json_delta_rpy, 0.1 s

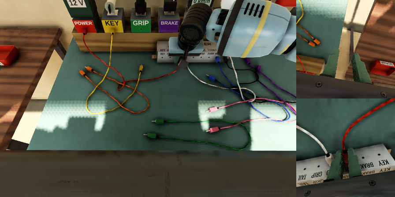R 617 -126 39, 31 0 -95, -1 100 0, 11. L 431 403 199, 31 0 -95, 1 100 0, 27. Base. Head 0 60. Camera 193 0 460, 50 0 -87, 0 -100 0

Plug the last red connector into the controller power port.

{"right": {"position": {"x": 4.2, "y": 0.6, "z": 0.0}, "grip": 0.00}}
